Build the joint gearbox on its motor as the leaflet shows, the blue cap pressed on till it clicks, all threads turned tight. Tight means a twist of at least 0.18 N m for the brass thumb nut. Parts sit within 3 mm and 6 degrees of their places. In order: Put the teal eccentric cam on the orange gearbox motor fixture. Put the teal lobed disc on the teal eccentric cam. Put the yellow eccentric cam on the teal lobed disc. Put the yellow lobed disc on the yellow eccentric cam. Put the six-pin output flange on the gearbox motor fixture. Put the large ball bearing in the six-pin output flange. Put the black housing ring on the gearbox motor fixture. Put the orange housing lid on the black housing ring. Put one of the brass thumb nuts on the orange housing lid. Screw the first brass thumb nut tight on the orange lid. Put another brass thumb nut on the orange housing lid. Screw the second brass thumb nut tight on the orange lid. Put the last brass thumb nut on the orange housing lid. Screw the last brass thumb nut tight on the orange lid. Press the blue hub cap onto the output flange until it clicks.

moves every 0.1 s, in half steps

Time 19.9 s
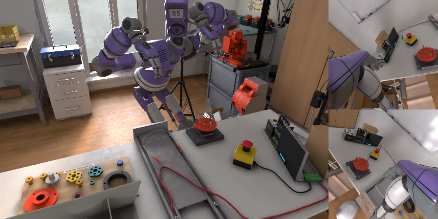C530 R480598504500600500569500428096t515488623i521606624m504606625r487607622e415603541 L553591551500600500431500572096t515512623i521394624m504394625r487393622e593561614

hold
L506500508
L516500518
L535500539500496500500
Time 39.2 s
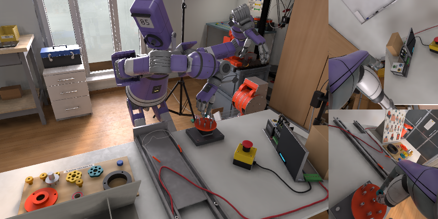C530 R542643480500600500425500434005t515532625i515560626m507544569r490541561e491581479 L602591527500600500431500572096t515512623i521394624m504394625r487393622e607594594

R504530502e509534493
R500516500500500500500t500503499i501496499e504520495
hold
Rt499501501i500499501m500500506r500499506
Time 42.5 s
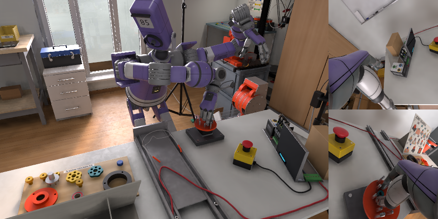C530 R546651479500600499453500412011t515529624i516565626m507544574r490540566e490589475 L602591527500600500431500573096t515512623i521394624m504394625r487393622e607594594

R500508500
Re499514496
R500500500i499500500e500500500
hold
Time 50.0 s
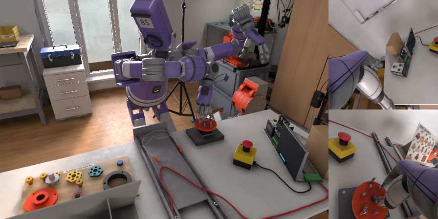C530 R541643480501600499466500406016t515526625i515571626m507544571r490541563e484584473 L602591527500600500431500573096t515512623i521394624m504394625r487393622e607594594

R432438467500496500500t500483500i500514500m499499503e422414494
R401466450500494500500t500483500i500513500m499500502r500499502e389436477
R382490442501492502500m500500502r500500501e371476464
R379498439501490502500r500500501e361498464
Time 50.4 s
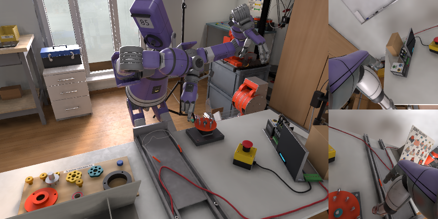C530 R520636470501600499470500404042t515508625i514586626m506544574r490540566e463572469 L602591526500600500431500573096t515512623i521394624m504394625r487393622e607594594

R381500441501488502500m500500501e356506475
R381500441501488502500e348520483
R381500441500488500500e349534498
R381502441498488501500e343538513
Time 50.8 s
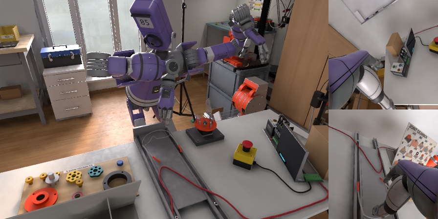C530 R496636457501600500479500402043t515506625i514586625m506544574r490540566e432576465 L602591527500600500431500573096t515512623i521394624m504394625r487393622e607594594

R379500439498486501500e346538533
R381500441501486502500e351550547
R384500441500486500500e362568556
R381502441500486500500e373576568
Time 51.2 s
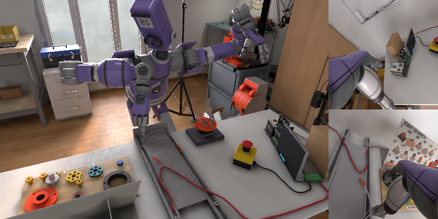C530 R471636445501600500490500401043t515506625i514586625m506544574r490540566e400587474 L602591527500600500431500573096t515512623i521394624m504394625r487393622e607594594

R379500439498488501500e394570575
R381500441500488503500e412564576
R381500441498488501500
R381506441500488500500
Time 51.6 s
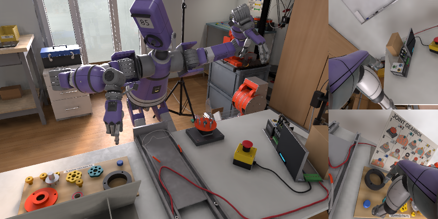C530 R446637433501600500499500400043t515506625i514586625m506544574r490540566e381600490 L602591527500600500431500573096t515512623i521394624m504394625r487393622e607594594

R389528444500490500500
R402554452498494501500
R427582465498496501500
R458594479
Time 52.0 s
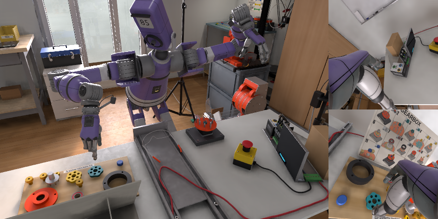C530 R428649424501600501503501400043t515506625i514586625m506544574r490540566e374606501 L602591527500600500431500573096t515512623i521394624m504394625r487393622e607594594

R481592489
R495576496
R500552500
R501532502
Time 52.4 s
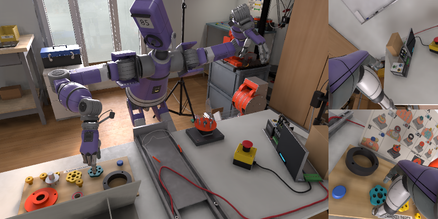C530 R426663423500600500503500400043t515506625i514586625m506544574r490540566e373608502 L602591527500600500431500573096t515512623i521394624m504394625r487393622e607594594

R501514502
hold
hold
hold
R501506492
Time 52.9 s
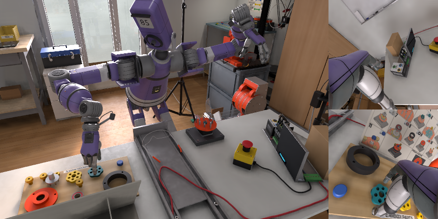C530 R426664423500600500503500400043t515506625i514586625m506544574r490540566e373608502 L602591527500600500431500573096t515512623i521394624m504394625r487393622e607594594

R502514483
R502518486
R499516496
R500512500
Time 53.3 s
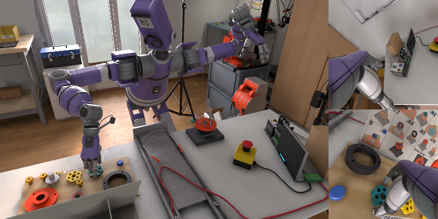C530 R426667421500600500503500400043t515506625i514586625m506544574r490540566e374608500 L602591527500600500431500573096t515512623i521394624m504394625r487393622e607594594

R500510500
R500508500
R500506500
hold
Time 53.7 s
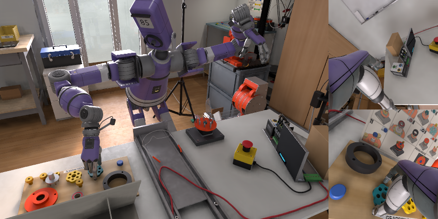C530 R426669421500600500503500400043t515506625i514586625m506544574r490540566e374608500 L602591527500600500431500573096t515512623i521394624m504394625r487393622e607594594

hold
Rt500501500i500498500
Rt500507500i500492500
Rt500511500i500489500
Rt500510500i500488500
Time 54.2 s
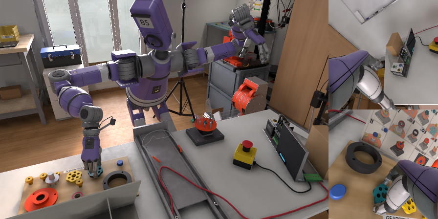C530 R426669421500600500503500400034t515512625i514579626m506544574r490540566e374608500 L602591527500600500431500573096t515512623i521394624m504394625r487393622e607594594

Rt500498500i500499500
Rt500502499i501495499m500500499r500500499
Rt501507499i502491499m500500497r500500497
Rt501510499i501490499
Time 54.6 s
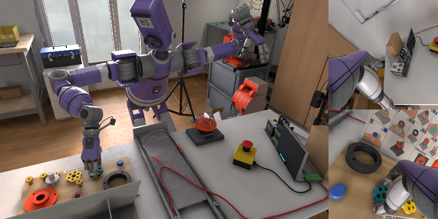C530 R426669421500600500503500400034t515512624i515578625m506544572r490540564e374608500 L602591527500600500431500573096t515512623i521394624m504394625r487393622e607594594

Rt501512499i501490499m500500497r500500497
Ri501489499m500500497r500500497
Rm500500497
Rm500500497r500500497
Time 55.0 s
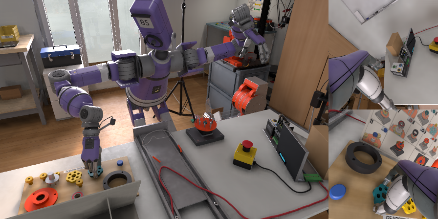C530 R426669421500600500503500400033t515512624i515577626m506544568r490540560e374608500 L602591527500600500431500573096t515512623i521394624m504394625r487393622e607594594

hold
R500498500m500500497r500501497
R500484500
R500462500m500500497r500501498
R501428502
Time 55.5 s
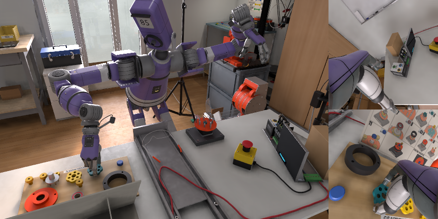C530 R426665421500600500503500400033t515512624i515577626m506544565r490541557e374607501 L602591527500600500431500573096t515512623i521394624m504394625r487393622e607594594

R508398504
R524382512m500501498r500501499
R544386524501496502500
R573410539501490502500
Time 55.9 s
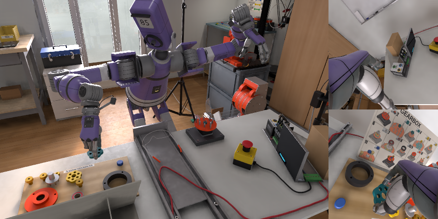C530 R431643423500600500504500400034t515512624i515577626m506545563r490542556e375605499 L602591527500600500431500572096t515512623i521394624m504394625r487393622e607594594

R600444551500486500500
R616474559500482500500e530472454 Le499500498
R622492563500478500500e538468451
R618498561500476500500e542468447
